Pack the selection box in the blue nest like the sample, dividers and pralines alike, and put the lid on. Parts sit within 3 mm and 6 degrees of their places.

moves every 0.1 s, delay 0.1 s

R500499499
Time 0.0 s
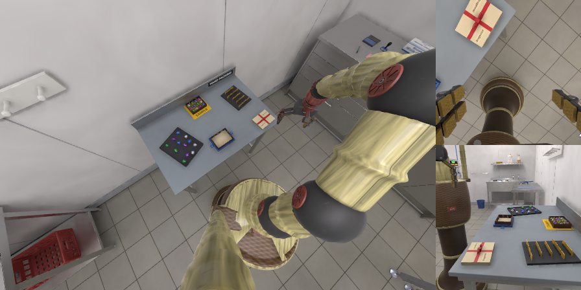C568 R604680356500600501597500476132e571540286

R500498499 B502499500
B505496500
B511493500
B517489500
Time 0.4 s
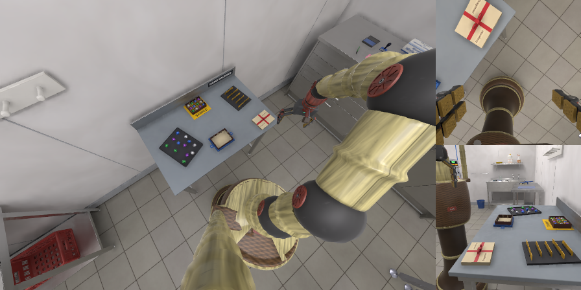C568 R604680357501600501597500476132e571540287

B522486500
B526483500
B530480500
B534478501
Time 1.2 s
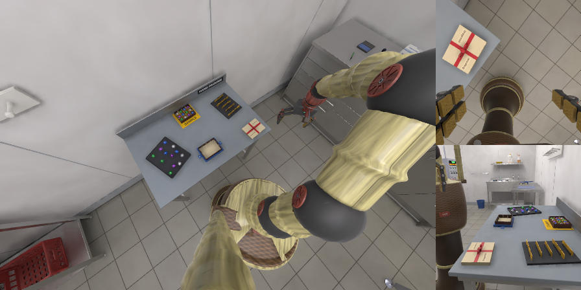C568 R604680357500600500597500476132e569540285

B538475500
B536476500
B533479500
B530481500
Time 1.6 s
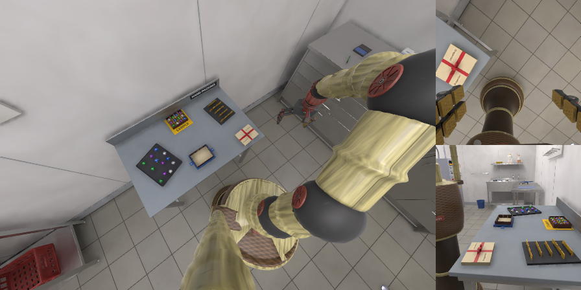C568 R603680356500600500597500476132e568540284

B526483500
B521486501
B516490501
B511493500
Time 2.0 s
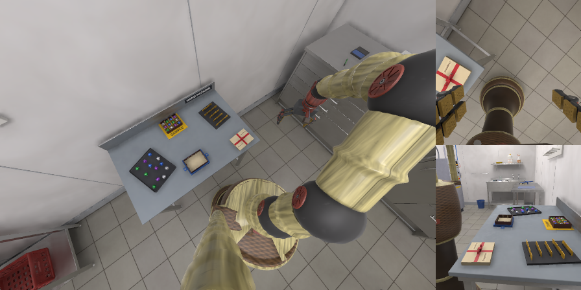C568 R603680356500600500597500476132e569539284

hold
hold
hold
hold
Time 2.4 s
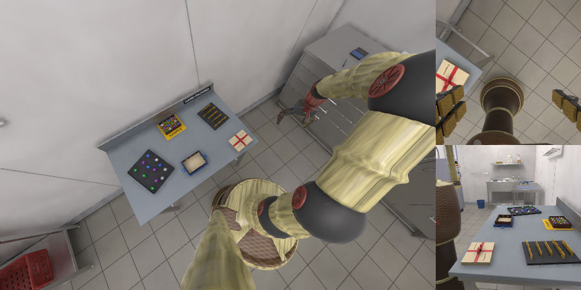C568 R603680356500600500597500476132e570539285

hold
hold
hold
hold
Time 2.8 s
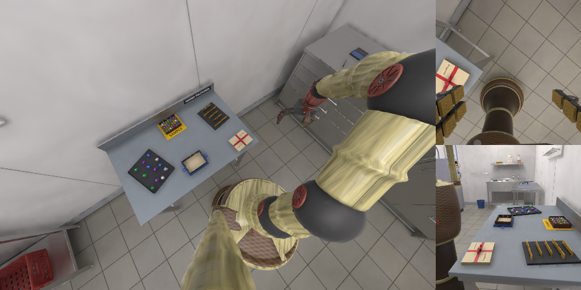C568 R604680356500600500597500476132e571540286

hold
R492501502500501500460
R482505507500503500460
R468510514500505500460
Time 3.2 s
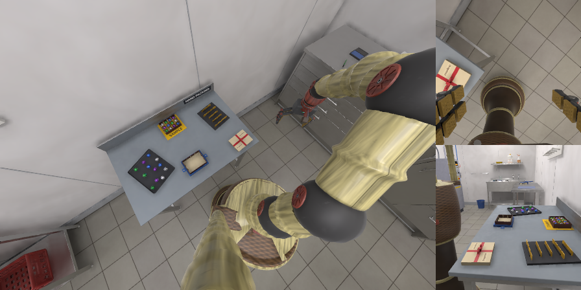C568 R601681358500600500597500475132e570540287

R457514519500507500500
R449517521500508500500
R445518522501508500460
R444517523501508501460
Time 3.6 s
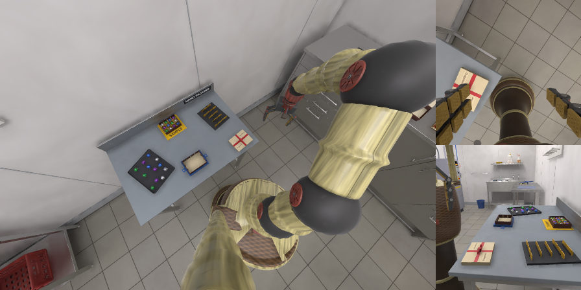C568 R583687366501600500593499464115e564543294

R445517523501509501460
R446518523501509501460
R446518523501508501460
R446518523501508501460
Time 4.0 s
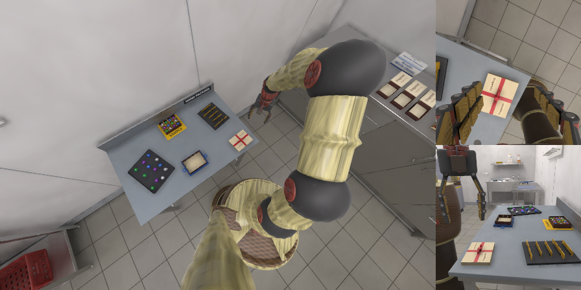C568 R560696377501600500588499453082e555549304

R446517523501509501460
R446517523501509501460
R446517523501509501460
R446518523500509501500
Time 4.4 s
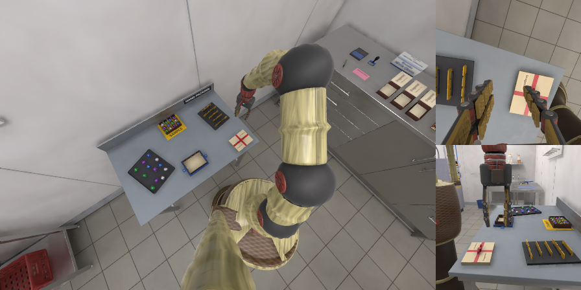C568 R536703387501600500581499442046e544557313

R446518524500509501500
R447519524501508501500
R451520521501508501500
R465525515501506501500
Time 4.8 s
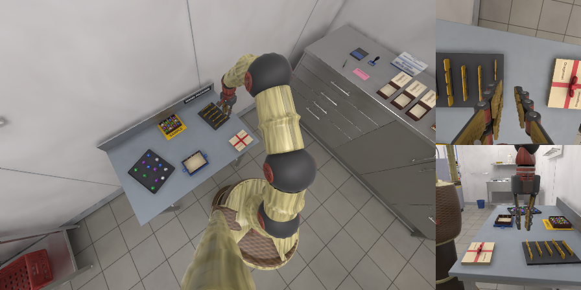C568 R514712397501600499573498432020e532568322

R480528508501504501500
R492524503
R499516500
R502507499
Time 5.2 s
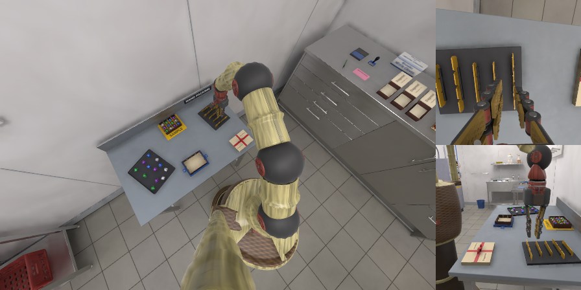C568 R506723401501600499570499428020e526579328

R502501498501500501500
R501498499
hold
hold
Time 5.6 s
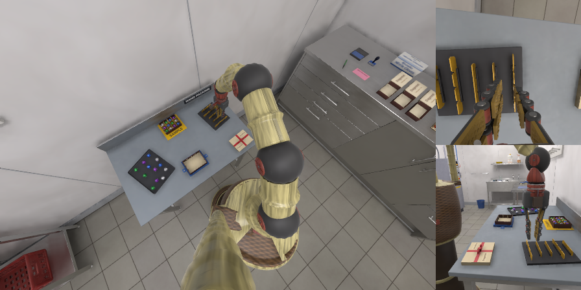C568 R506725401500600500570500428020e525580329

hold
R501497498
R502496498
hold
hold
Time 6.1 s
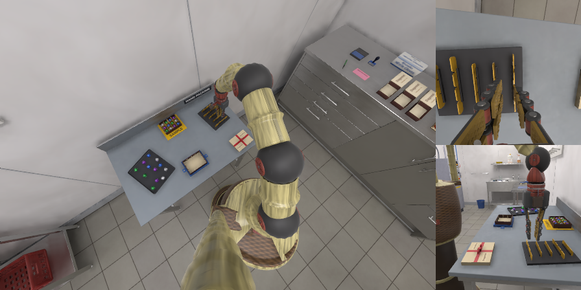C568 R506724401500600500570500428020e526580329

hold
R502505494
R503512490
R503515489
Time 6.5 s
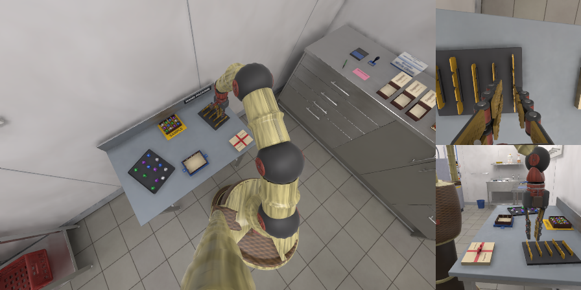C568 R506725400500600500570500428020e526580329

R502511492
R502506495
hold
R501498498
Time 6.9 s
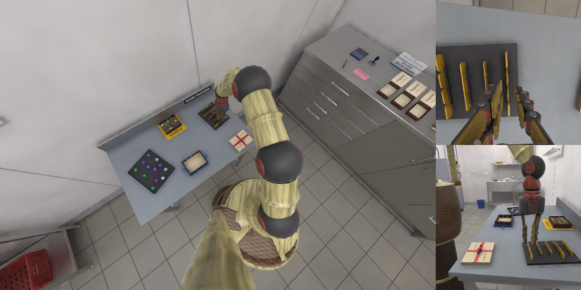C568 R507731397500600500570500428020e525583330

hold
hold
hold
R501503499
R501508499
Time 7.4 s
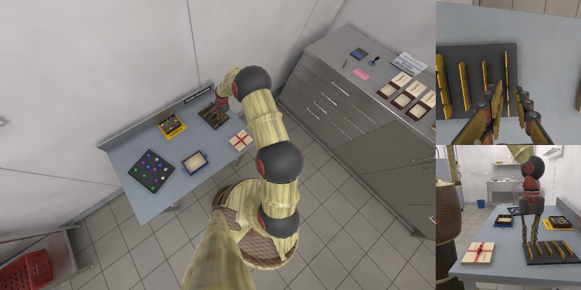C568 R507731397500600500570500428020e525583330

R501511499
R501511500
R501508500
R500506499
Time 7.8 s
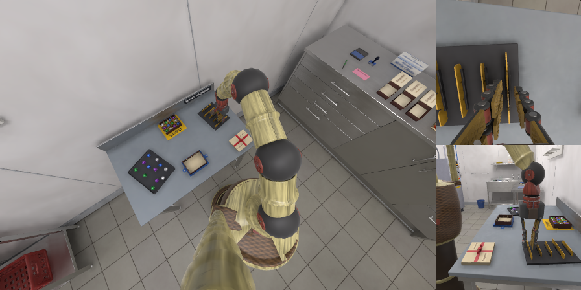C568 R507736398500600500570500428020e525586331

hold
hold
R501497499
hold
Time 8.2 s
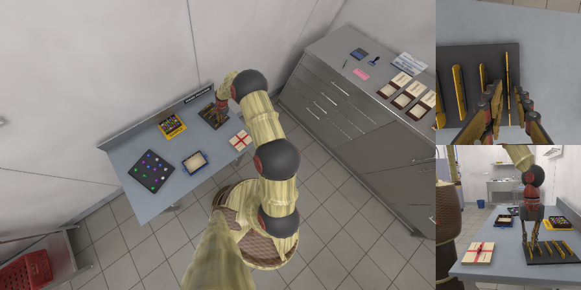C568 R507737398500600500570500428020e525588332

R501498499500500500480
hold
hold
hold
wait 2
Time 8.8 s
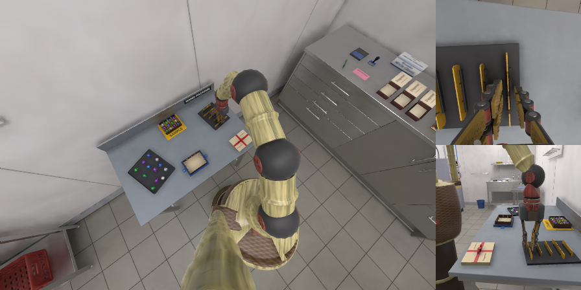C568 R507738398500600500570500428018e525588332

hold
hold
hold
hold
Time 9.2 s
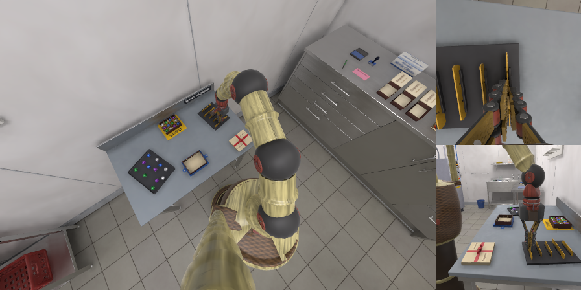C568 R507737398500600500570500428001e525588332

R501497499
R501492499
R500485498
R498477494
R495474486
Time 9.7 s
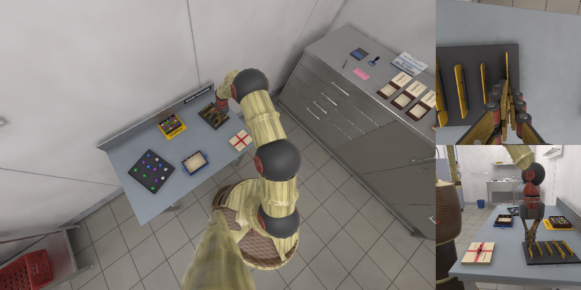C568 R507735398500600500570500428001e525586331

R487479471500501500500
R479489455500502500500
R475496448500502500500
R474497447499503500500
